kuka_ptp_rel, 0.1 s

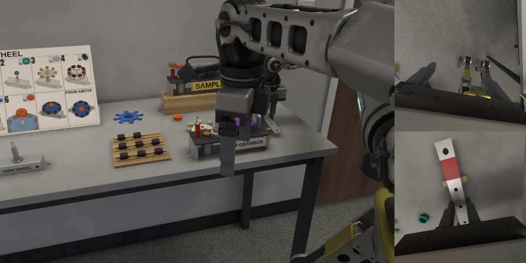R joints 89 86 -97 112 -93 83 -93, 355 -410 22, 0 0 -100, -87 -49 0, 26. L joints -11 129 37 119 134 -88 45, 317 251 257, 0 0 -100, 0 -100 0, 110. Torso joints 368. Base. Camera 214 725 542, 31 -83 -46, -94 -34 0

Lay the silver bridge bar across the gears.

R: PTP_REL {A1 0.77, A2 -0.62, A3 0.95, A4 0.35, A5 0.64, A6 1.56, A7 -1.60}
R: GRIP(15.5)
L: PTP_REL {A1 0.02, A2 -0.08, A3 -0.04, A4 0.01, A5 -0.04, A6 -0.02, A7 -0.03}
